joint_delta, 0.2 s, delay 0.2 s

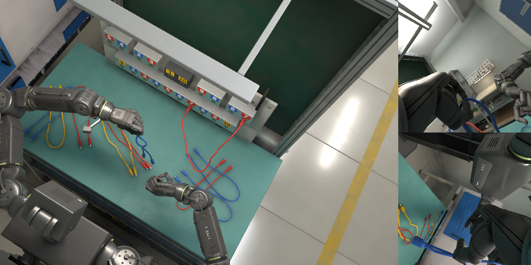R joints 64 79 -60 126 -31 53 38, 388 -135 256, 53 75 -40, -82 58 0, 14, tips 14 21 90, 14 58 92, 5 37 62, -8 34 56, -18 32 50. L joints 93 44 -69 113 122 -28 -17, 443 -39 414, 9 -72 -68, -14 67 -73, 0, tips 15 -30 90, 16 -44 92, 5 -38 52, -8 -36 47, -18 -35 43. Torso joints 656. Base. Camera 18 -312 1710, 38 8 -92, 49 -86 13

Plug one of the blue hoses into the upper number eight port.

R500500500500500500501501t500500500i499500500m500500500r500500500l500500500 Lt502484491i502514490m500500500r500501500l501501501 B500500500
